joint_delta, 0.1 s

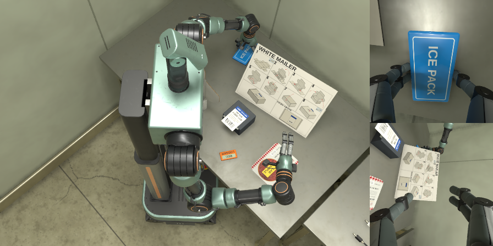R joints 5 8 108 78 -88 -66, 461 -51 1138, 12 94 -31, 4 30 95, 72, tips 0 -46 146, 12 44 147, -12 44 147. L joints 0 43 57 49 -65 -57, 350 593 816, 1 0 -100, -85 53 -1, 79, tips 0 50 145, 12 -47 147, -12 -47 146. Torso joints 882. Base. Camera 146 -638 2672, -5 40 -92, 100 5 -4

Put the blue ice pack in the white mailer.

R500500500500500500501t500500500i500500500m500500500 L496504507503497504485t500478498i500518499m500518499
